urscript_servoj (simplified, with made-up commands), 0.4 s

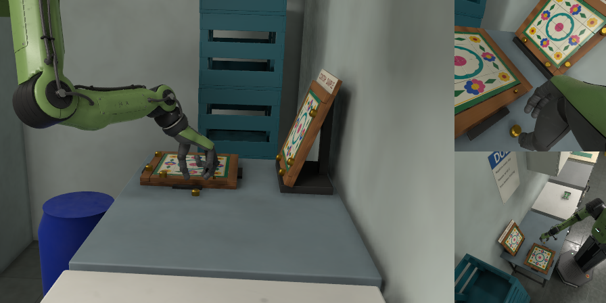R joints -17 22 107 -58 39, 389 -307 898, 0 2 -100, 90 -44 -1, 33, tips 15 23 124, 24 70 125, 7 71 126, -10 41 66. Torso joints 895. Base. Camera -402 -1114 1283, 72 64 -27, 67 -74 3
servoj([-0.2971, 0.3884, 1.8632, -1.0118, 0.6861])
rq_move(168)
set_thumb([0.015, 0.023, 0.124])
set_index([0.024, 0.070, 0.125])
set_middle([0.007, 0.071, 0.126])
set_ring([-0.010, 0.041, 0.066])
set_torso([0.895])
set_base([0.000, 0.000, 0.0000])

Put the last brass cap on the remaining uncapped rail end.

servoj([-0.2942, 0.3846, 1.8630, -1.0147, 0.6821])
set_thumb([0.015, 0.024, 0.124])
set_ring([-0.010, 0.040, 0.065])
set_base([0.000, 0.000, 0.0013])
